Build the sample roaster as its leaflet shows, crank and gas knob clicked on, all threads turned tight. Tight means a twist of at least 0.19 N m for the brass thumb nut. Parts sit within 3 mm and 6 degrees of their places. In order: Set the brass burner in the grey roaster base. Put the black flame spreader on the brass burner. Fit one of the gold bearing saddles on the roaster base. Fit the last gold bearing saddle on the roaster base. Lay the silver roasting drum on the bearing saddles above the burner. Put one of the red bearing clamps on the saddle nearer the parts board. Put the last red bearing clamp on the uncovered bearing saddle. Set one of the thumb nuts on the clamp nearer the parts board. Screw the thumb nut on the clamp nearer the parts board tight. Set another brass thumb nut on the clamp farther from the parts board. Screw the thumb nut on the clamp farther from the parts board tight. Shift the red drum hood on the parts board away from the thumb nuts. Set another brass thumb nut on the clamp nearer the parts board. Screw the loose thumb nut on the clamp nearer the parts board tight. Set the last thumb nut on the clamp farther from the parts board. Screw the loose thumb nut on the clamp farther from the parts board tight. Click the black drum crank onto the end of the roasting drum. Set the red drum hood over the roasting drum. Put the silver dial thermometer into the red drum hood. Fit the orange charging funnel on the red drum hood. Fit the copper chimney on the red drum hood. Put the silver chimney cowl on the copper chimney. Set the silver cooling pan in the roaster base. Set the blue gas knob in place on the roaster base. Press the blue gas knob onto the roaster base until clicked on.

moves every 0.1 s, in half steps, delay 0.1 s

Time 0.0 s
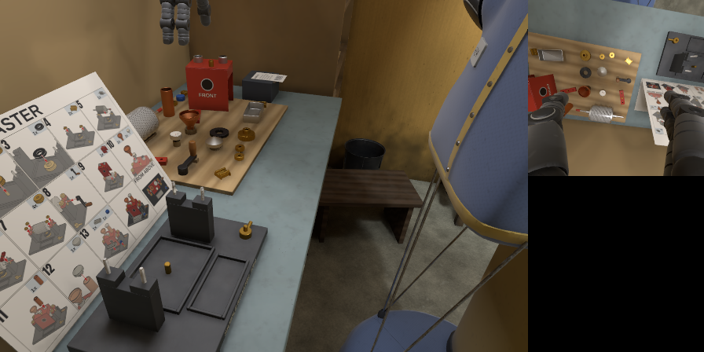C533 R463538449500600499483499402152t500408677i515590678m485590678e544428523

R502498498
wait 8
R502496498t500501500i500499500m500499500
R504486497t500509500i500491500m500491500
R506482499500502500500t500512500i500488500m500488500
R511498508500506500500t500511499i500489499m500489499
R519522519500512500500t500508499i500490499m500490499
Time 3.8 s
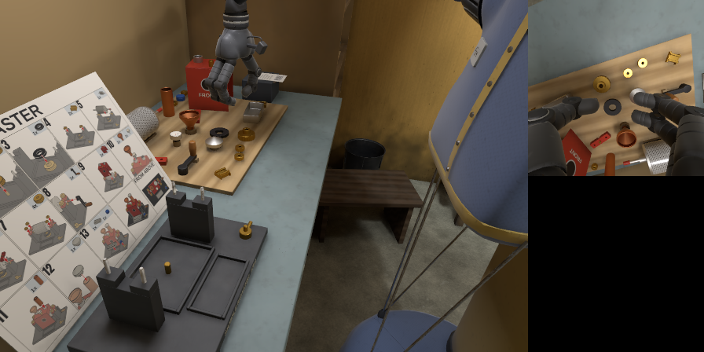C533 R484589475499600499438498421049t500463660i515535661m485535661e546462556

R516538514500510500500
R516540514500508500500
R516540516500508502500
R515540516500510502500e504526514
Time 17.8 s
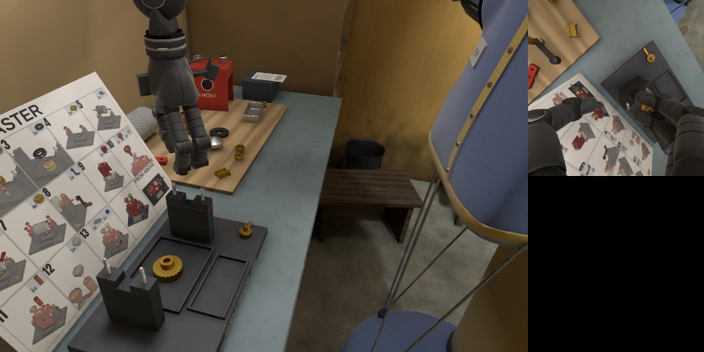C533 R465582391501600498552498415055t500461664i515539665m485538666e506453482

R507508604502492500500e526500583
R509510604502492500500e528502583
R509508604502494500500e530502582
R508508606502494500500e534502580
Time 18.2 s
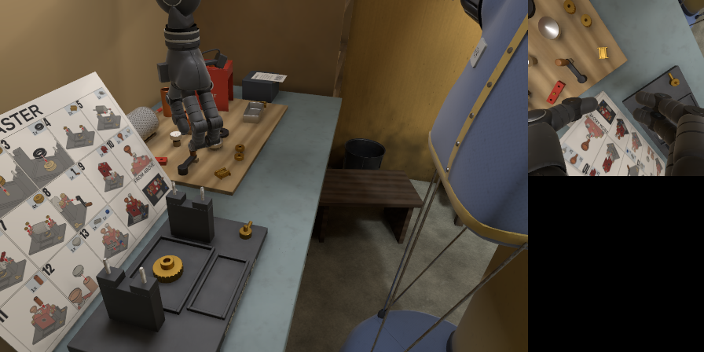C533 R467585417501600499557499418055t500461664i515539665m485538666e514453506

R505508604502492500500e536504578
R507508604502492500500e538506577
R508508606502494500500e541506575
R508508606502494500500e543508572
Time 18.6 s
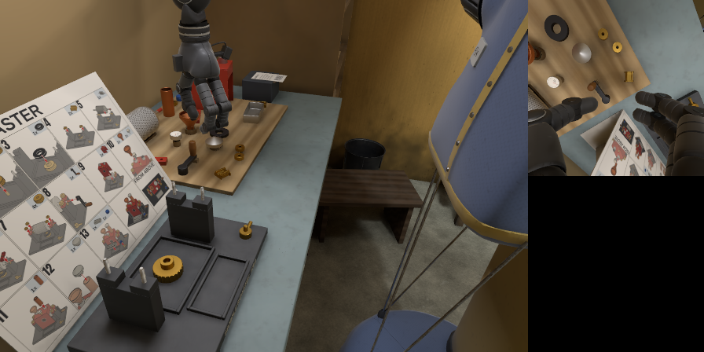C533 R467587438500600499561499421055t500461664i515539665m485538666e520453519

R507508604502494500500e542510569
R507508604502492500500e543532583
R507512604502492500500e541548589
R507520604502494500500e542542577
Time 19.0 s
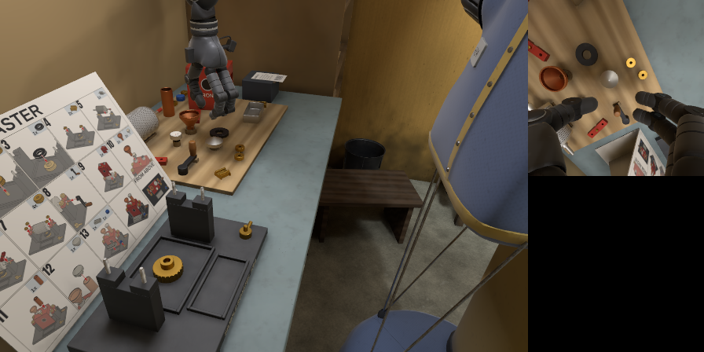C533 R469589461501600499566499425055t500461664i515539665m485538666e531456536

R506530596502494502500e537556573
R507542588502494502500e533568570
R506554566502496500500
R504560542502498500500
